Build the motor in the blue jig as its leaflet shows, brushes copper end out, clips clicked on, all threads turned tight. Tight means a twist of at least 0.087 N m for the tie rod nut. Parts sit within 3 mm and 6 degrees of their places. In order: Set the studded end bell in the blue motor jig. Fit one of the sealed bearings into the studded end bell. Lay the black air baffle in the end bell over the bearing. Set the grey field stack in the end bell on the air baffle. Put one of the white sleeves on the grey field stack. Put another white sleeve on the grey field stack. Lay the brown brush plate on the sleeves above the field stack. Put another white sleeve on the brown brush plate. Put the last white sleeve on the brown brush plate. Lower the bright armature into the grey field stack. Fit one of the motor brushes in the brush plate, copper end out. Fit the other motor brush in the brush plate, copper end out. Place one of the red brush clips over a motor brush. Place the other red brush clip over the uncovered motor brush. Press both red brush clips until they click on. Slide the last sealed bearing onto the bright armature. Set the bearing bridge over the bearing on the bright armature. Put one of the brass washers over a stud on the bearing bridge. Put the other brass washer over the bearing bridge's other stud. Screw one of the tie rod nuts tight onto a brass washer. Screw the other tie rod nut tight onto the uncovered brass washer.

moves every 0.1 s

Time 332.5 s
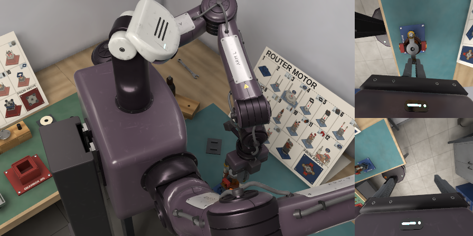C549 R593703326500600500538500407110e517632316 L545772427500600500594500535009e524672492

L498499500500556499500
L498499500500557500500e498484492
L498499500500557500500
L497499500500557500500e498484490
L497499500500557500500
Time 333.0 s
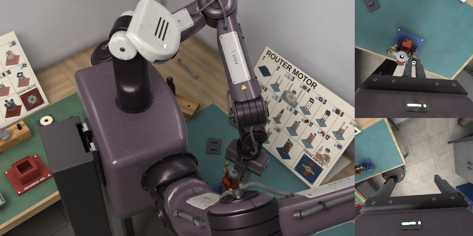C549 R593703326500600500538500407110e517632316 L545772427500600500575500434009e523663487

L497499501500557500500
L497499501500557500500e496484487
L497500501500557500500
L497500501500557500500
L497500501500557500500e496484484
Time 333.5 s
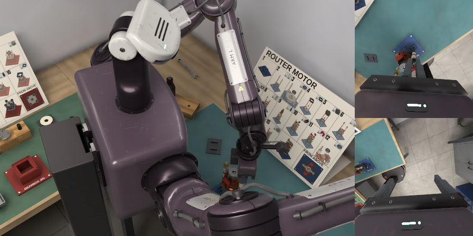C549 R593703326500600500538500407110e517632316 L545772427500600500477500403009e520655481

L497500501500557500500
L497500502501557500500
L497500502501557500500
L498500502500556500500e497494491
L498500502500557500500e499497495
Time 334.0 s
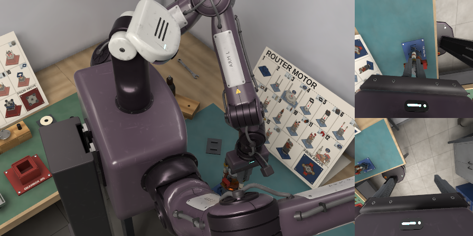C549 R593703326500600500538500407110e517632316 L545772427500600500403500475009e518648474

L498499502500557500500e500499496
L498499502500557500500e502502500
L498500502501557500500e502503501
L498500502501556499500e501501498
L499500502500556500500
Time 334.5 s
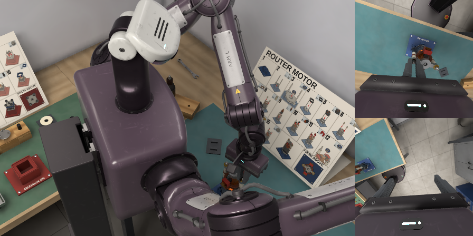C549 R593703326500600500538500407110e517632316 L544772427500600500432500574009e518647474

L499499502500553500500
L498499502500533499500
L499499501501512499500
L499499501501502500500
hold
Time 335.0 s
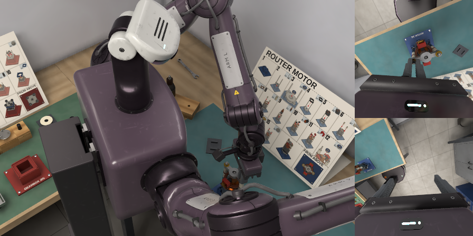C549 R593703326500600500538500407110e518632316 L545772427500600500477500597009e516645470

hold
L498499501500499500510
L498499501500500500509
hold
hold
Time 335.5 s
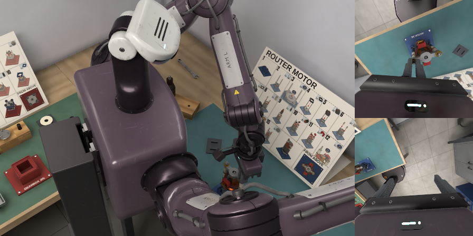C549 R593703326500600500538500407110e517632316 L545772427500600500477500597015e516645470

hold
hold
L499500500500496500500
L499500500500475500500
L499499500500454500500
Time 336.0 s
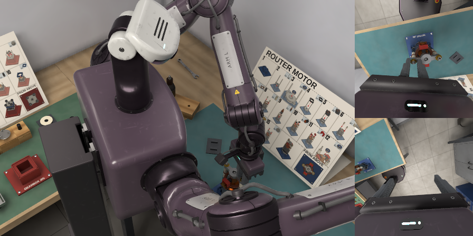C549 R593703326500600500538500407110e518632316 L544772427500600500453500588018e517646471

L499499501500445500500
L499500501500443500500
L499500501500443499500
L498499501500443499500e505514512
L498499500500443500500
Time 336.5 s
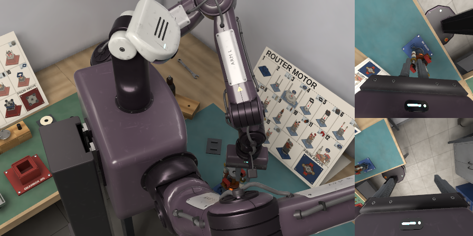C549 R593703326500600500538500407110e517632316 L545772428500600500400500500018e520654480

L498499500500443500500
L498500501500443500500
L499500501500442500500
L499500501500443500500e504515508
L499499500500443499500
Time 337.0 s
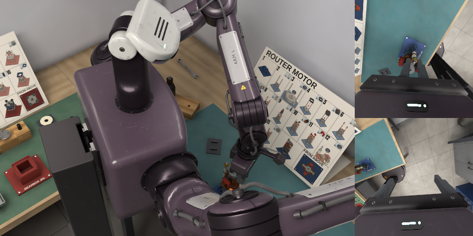C549 R593703326500600500538500407110e517632316 L545772428500600500454500411018e523663487

L498499500500443499500
L498500500500443500500
L499500500500443500500e503515506
L499499501500443500500
L498499501500443500500
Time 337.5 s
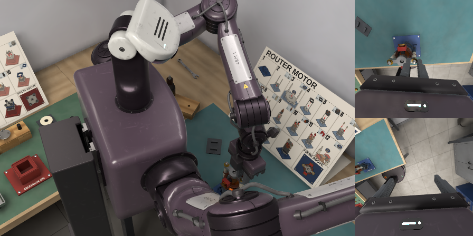C549 R593703326500600500538500407110e517632316 L545772427500600500558500418018e524671491

L498500500500443500500e501509504
L499500500500443500500e501501498
L499499501500443500500e501504499
L498499501500442500500e500499499
L498500501500442500500e500499500
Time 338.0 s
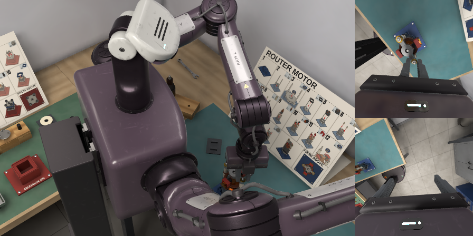C549 R593703326500600500538500407110e517632316 L545772427500600500599500513018e524674492

L498500500500443500500e501498497
L499499500500447500482e501501499
L499499501500467500500
L498500501500488500500
hold
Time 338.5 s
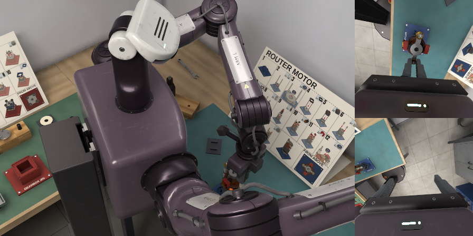C549 R593703326500600500538500407110e517632316 L545772428500600500572500569010e524675493

hold
hold
L499499500500505500500
L499499500500525500500
L498499500500545499500e499487495
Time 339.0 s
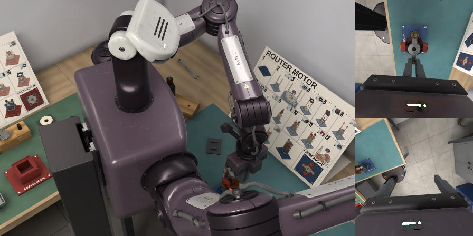C549 R593703326500600500538500407110e517632316 L545772428500600500588500548009e524674492

L498499500500555500500
L498499500500557500500e498483493
L498499500500557500500
L498499500500557500500
L497499500500557500500e498484490
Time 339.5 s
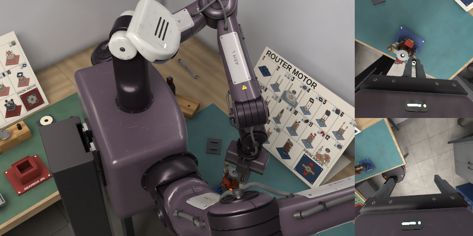C549 R593703326500600500538500407110e517632316 L545772427500600500584500446009e523665488

L497499500500557500500
L497499500500557500500
L497499501500557500500e496484487
L497499501500557500500
L497499501500557500500
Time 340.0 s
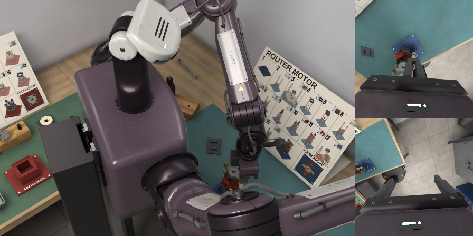C549 R593703326500600500538500407110e517632316 L545772427500600500502500400009e521656482

L497499501500557500500e496485484
L497500501500557500500
L497500501501557500500
L497500502501557500500
L498499502500557500500e497494491
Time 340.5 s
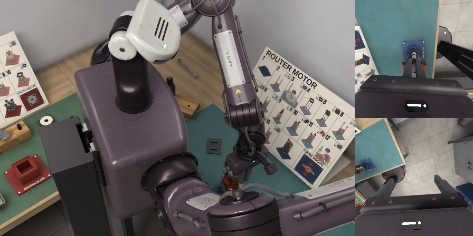C549 R593703326500600500538500407110e517632316 L545772427500600500408500461009e518648474

L498499502500557500500e500500497
L498499502500557500500e500500497
L498499502500557500500e501501498
L498499502501557500500e502503501
L498499502501557500500
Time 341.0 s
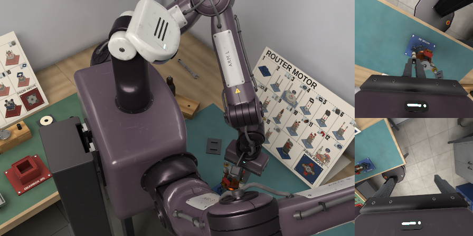C549 R593703326500600500538500407110e517632316 L544772427500600499416501555009e518648474

L499499501501557500500
L499499501501553500500
L499499501500533500500
L499499502500512500500
hold
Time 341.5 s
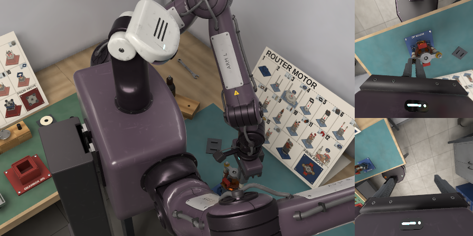C549 R593703326500600500538500407110e517632316 L544772427500600500473500596009e516644469

hold
L499499501500500499510
L499499501500500499509
hold
hold
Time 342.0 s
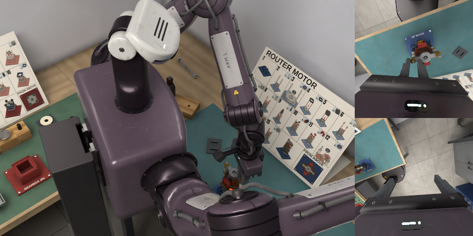C549 R593703326500600500538500407110e518632316 L545772427500600499474501596019e516644469

L498499500500496500500
L498500500500477500500
L498500500500456500500
L499499501500447500500
L499499501500445500500
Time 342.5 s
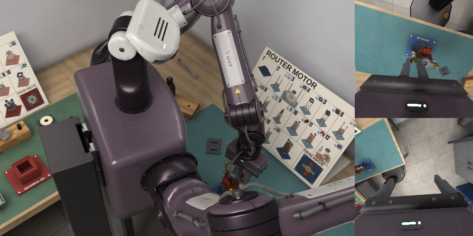C549 R593703326500600500538500407110e518632316 L545772427500600500420500560018e518648474

L499500501500445500500
L498500500500445500500
L498499500500445500500
L499499500500445500500
L498500501500446500500
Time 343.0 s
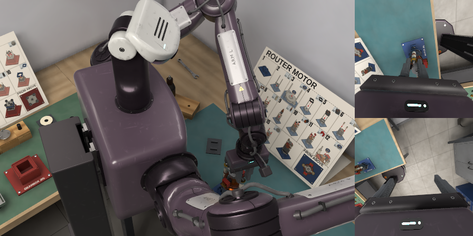C549 R593703326500600500538500407110e517632316 L545772427500600500408500460018e521657483

L498500501500449500482e504513509
L499499500500468500500
L499499500
L498499500500499499500
hold
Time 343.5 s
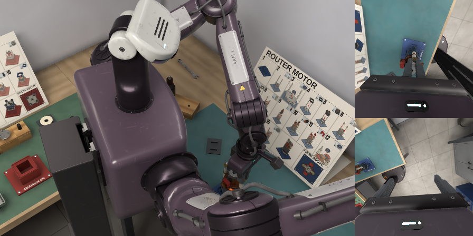C549 R593703326500600500538500407110e517632316 L545772427500600500430500429009e522660485

hold
L498499501500504500500
L498499501500521500500
L498499501500539500500
L498499501500547500500
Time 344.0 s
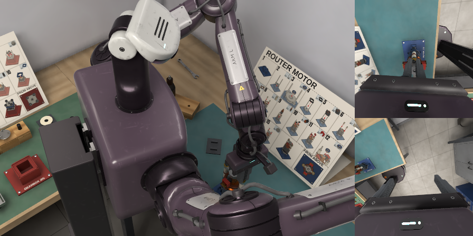C549 R593703326500600500538500407110e517632316 L545772427500600500408500461009e521658484

L498499500500548500500
L498499500500548500500e496486485
L498499500500546500500
L498499501500529500500
L498499501500510500500
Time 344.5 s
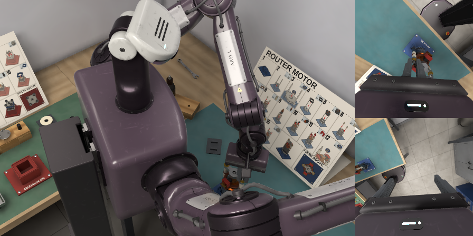C549 R593703326500600500538500407110e517632316 L545772427500600500404500529011e519651478

hold
hold
L497499501500500500510
L497499501500500500508
hold
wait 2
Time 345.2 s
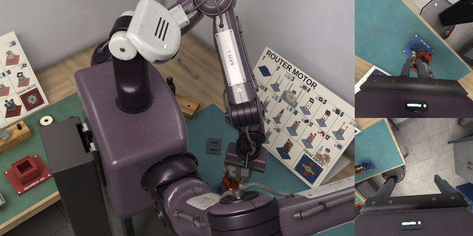C549 R593703326500600500538500407110e517632316 L545772427500600500405500531017e519651478

hold
L500500500
hold
hold
hold
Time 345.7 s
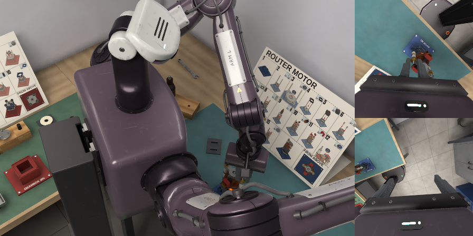C549 R593703326500600500538500407110e518632316 L545772427500600500405500530018e519651478

hold
L498495501
L499491501
L498485501500498500500
L497480503500496500500
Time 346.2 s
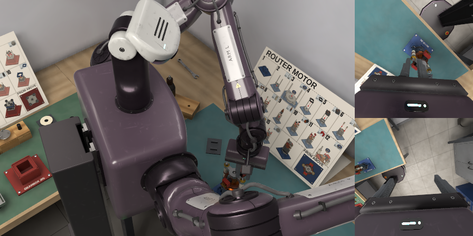C549 R593703326500600500538500407110e517632316 L544767428500600500404500528018e518649479

L496475507500489500500
L494473511500482500500
L492471515500475500500
L491469518500471500540
L491470518500471500540
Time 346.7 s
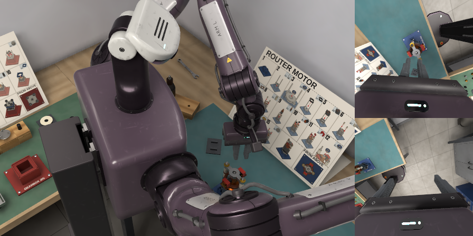C549 R593703326500600500538500407110e517632316 L541752435500600500401500487018e509643490

L492474515500474500540e482491516
L494482511500481500540
L496489506500489500540
L498495503500495500533
hold
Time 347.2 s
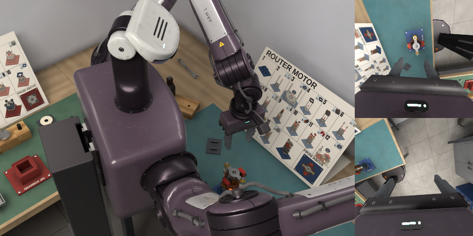C549 R593703326500600500538500407110e518632316 L540745439501600500408500462056e502640496

hold
hold
hold
hold
hold
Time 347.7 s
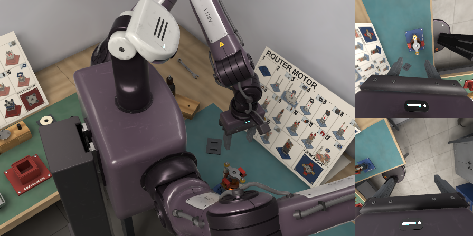C549 R593703326500600500538500407110e518632316 L540745439500600500407500462060e502640496

hold
hold
hold
hold
hold
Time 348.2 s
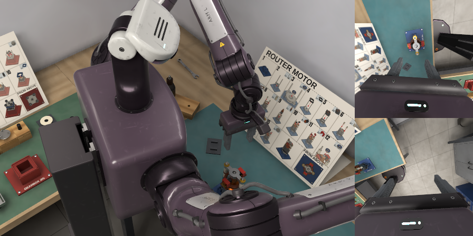C549 R593703326500600500538500407110e518632316 L540745439500600500407500462060e502640496

done
